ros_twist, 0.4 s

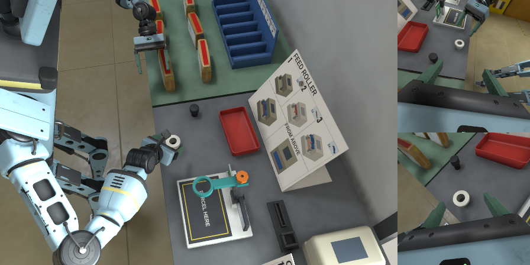R 433 -164 858, 45 60 -66, 77 -64 -6, 90. L 418 115 950, 0 -81 -58, -100 1 -1, 93. Base. Camera 439 -758 1875, 9 52 -85, 98 -18 -1

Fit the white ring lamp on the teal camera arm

right_twist: {linear: {x: -0.013, y: 0.014, z: -0.021}, angular: {x: -0.03, y: -0.16, z: 0.13}}
right_gripper: {position: 0.090}
left_twist: {linear: {x: 0.000, y: 0.000, z: 0.000}, angular: {x: 0.00, y: 0.00, z: 0.00}}
left_gripper: {position: 0.093}
cmd_vel: {linear: {x: 0.000, y: 0.000}, angular: {z: 0.000}}
